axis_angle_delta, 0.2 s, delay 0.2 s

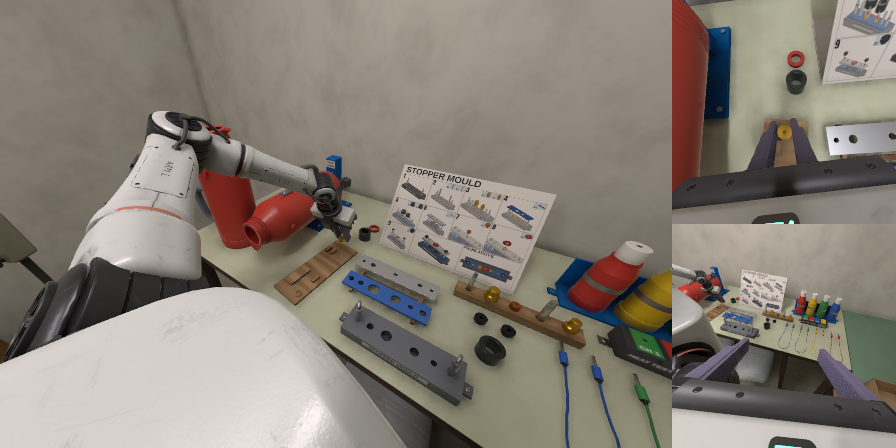R 165 -332 458, 71 46 -53, 52 -85 -4, 128. L 502 553 64, 41 18 -89, 40 -91 0, 25. Base. Head 54 35. Camera 122 71 546, 48 66 -57, 81 -59 0

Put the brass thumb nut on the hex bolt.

right position: 0.0 0.0 0.0
left position: -2.7 2.9 7.2; rotation: 0.04 0.03 1.00 6.6; gripper: 0.0
base: 0.0 0.0 0.0
head: -0.1 0.0
